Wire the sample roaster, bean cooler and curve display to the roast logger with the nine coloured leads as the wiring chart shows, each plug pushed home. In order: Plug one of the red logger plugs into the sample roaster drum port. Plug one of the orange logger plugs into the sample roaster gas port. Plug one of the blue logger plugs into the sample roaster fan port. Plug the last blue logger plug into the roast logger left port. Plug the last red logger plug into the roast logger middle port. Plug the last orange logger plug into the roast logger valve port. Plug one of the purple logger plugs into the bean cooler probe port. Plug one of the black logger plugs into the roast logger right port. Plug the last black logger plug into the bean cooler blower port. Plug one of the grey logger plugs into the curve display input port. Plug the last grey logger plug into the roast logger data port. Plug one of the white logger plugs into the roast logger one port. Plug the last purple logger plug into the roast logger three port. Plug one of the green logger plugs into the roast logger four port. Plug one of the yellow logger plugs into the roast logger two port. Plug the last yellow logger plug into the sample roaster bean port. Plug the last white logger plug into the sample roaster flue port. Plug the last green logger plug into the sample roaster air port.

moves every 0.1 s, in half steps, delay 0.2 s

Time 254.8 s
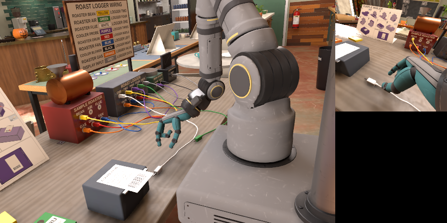C522 R490598422474582449410500544014t512521604i513558606m505536562e526486415

R476550459
R483544469
R489536479
R494524488
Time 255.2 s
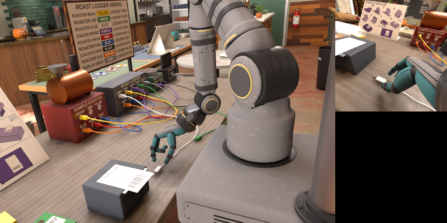C522 R485606415474582448410500544014t512521604i513558606m505536562e522492420

hold
hold
hold
Rt500502501i499496500
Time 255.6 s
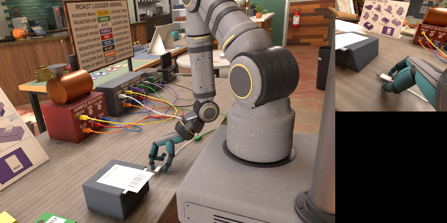C522 R485609413474582449410500545014t512521604i513558606m505536562e521495421

R499502502t501504501i500494500
Rt500504500i500494499
Rt500506500i500493500
Rt500506500i501494500
hold
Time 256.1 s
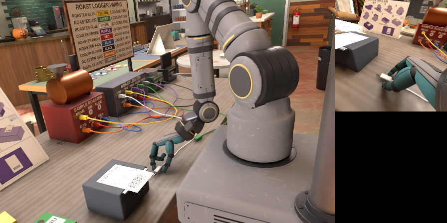C522 R485610413474582449410500545008t513524605i513553605m505536562e521495422

R500498500t499502499
R500496500t500506498i501493498
R500482500t500511496i501489496m500500497
R500464500t501508498i501491497
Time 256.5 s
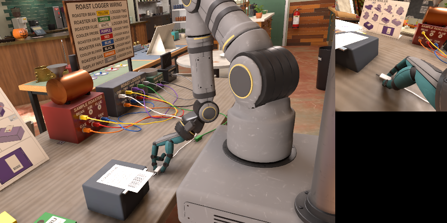C522 R485609413474582449410500545004t513526605i514550606m505536562e521495421

R499440502t501506498i501493498
R496422505500504503500i501494498m500500497
R491418518501512508500t501507498
R484424533503520515500i501493497m500500497
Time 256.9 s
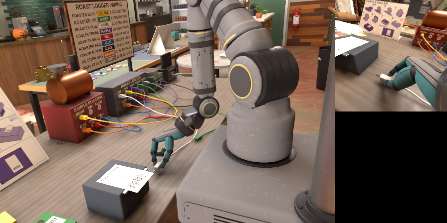C522 R485603414474582449411500545003t513527605i513549606m505537559e524487415

R478446549503528522500t501509498i501492497
R472468557505534526500t501507498i501494498m500500497
R471484561505536529500t501508498
R470492562507538528500m500501498
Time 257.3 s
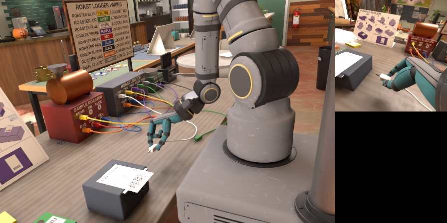C522 R482591419461580454417491555003t513527605i513549605m505537556e528482410

R470494562507540528500t501509497i501492497
R470494562507540528500t501510497i501490497m500501499
R469492564505540526500t501511497i502489496m500500499
R467492566503542525500t501512496i502488495
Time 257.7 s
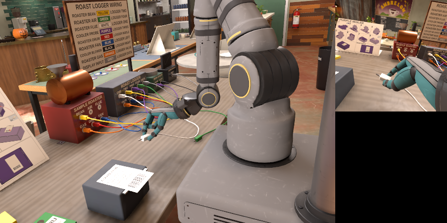C522 R476589430440573467433477571003t513527604i513549605m505538554e527487416

R465492566501542521500t501514496i502486495m500500499
R463492568499544517500i502487495
R461490571497546513500
R460490572496546509500
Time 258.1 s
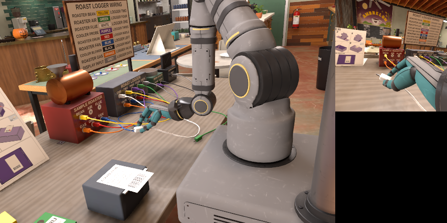C522 R470588442425564485456468584003t513527604i513549605m505538553e525491420

R458488571492546504500
R458488571490546500500
R458488571486546495500
R459488570483546492500
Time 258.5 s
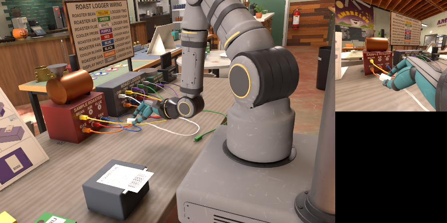C522 R463586454420560503480469593003t513528605i513549605m505538553e521492419

R459486567480542490500
R460486565478540486500
R461486564477540485500
R463486562475540483500
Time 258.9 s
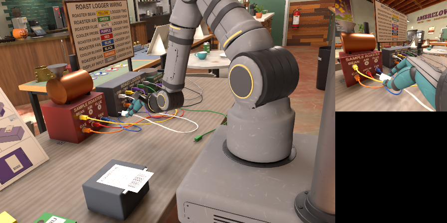C522 R457584467426565517504479598003t513528605i513549605m505538553e518490415

R463486562475540483500
R461486561475538483500
R455490562477536485500
R447496560480532487500
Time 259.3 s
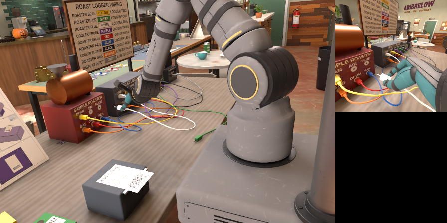C522 R451583478437574523525491596003t513528605i513549605m505538553e511490410

R440514552484524491500
R440530542489516494500
R448536531
R460530522
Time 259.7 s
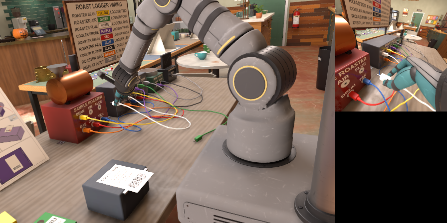C522 R443583487447581525541499591003t513528605i513549605m505538553e502498411

R477518513
hold
Rt502509497i502491497
R499500502t502506498i501494498
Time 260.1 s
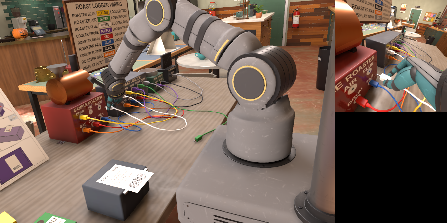C522 R437588491448582524543500590003t513528605i513549605m505538553e499505414

Rm500500501
Rt501506498
hold
hold
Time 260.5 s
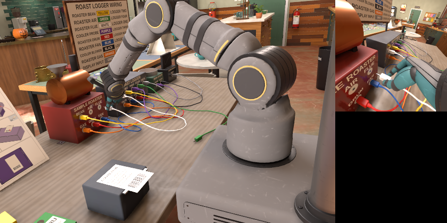C522 R436588491448582525543500590004t514527604i513549605m505538553e499505414

R495498504498498496500
R487498507496498492500
R481498511496498489500
R480500513494498488500
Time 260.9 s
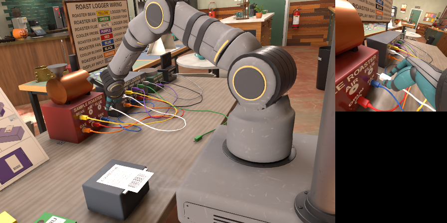C522 R436588492449583524543500591004t514527604i513549605m505538554e500506415

R481498511
R484500511496498495500
R484498508
R484498508
